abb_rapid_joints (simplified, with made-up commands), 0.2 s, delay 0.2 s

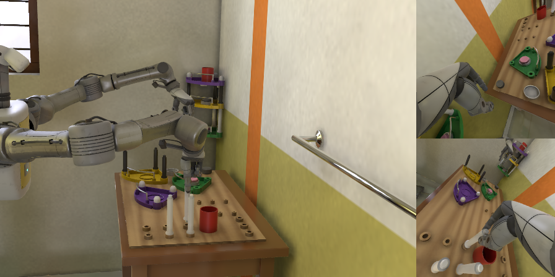R joints 84 71 -73 105 118 -55 -29, 639 -201 149, 0 2 -100, 26 96 2, 4, tips 16 35 134, 17 64 135, 7 48 68, -11 46 60. L joints 79 75 -58 64 112 -73 -33, 730 505 223, 0 0 -100, -77 64 0, 18, tips 15 -27 134, 16 -75 136, 7 -47 80, -11 -43 71. Torso joints 554. Base. Camera 364 -1765 663, 20 95 -22, 98 -20 3
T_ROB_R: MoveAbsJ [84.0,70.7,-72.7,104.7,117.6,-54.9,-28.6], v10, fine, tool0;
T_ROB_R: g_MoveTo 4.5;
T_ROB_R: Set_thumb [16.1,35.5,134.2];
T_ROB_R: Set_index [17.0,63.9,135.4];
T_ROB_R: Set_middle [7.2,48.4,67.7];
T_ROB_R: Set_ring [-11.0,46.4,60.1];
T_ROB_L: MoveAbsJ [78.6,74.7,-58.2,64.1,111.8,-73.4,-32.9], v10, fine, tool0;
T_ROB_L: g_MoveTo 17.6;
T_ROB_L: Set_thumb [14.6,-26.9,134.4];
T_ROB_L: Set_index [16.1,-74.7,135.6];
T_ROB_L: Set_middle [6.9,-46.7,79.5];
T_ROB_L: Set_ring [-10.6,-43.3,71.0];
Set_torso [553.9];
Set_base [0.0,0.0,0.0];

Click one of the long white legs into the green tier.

T_ROB_R: MoveAbsJ [90.1,65.7,-72.3,101.3,118.0,-57.8,-23.4], v300, fine, tool0;
T_ROB_R: g_MoveTo 0.0;
T_ROB_R: Set_thumb [17.1,50.1,129.6];
T_ROB_R: Set_index [19.0,50.4,130.3];
T_ROB_R: Set_middle [7.1,47.9,68.0];
T_ROB_R: Set_ring [-11.0,45.6,60.6];
T_ROB_L: MoveAbsJ [78.6,74.6,-58.2,64.0,111.8,-73.4,-32.9], v10, fine, tool0;
T_ROB_L: g_MoveTo 16.9;
T_ROB_L: Set_index [15.9,-74.2,135.6];
T_ROB_L: Set_middle [6.8,-47.0,79.1];
T_ROB_L: Set_ring [-10.6,-43.2,70.4];
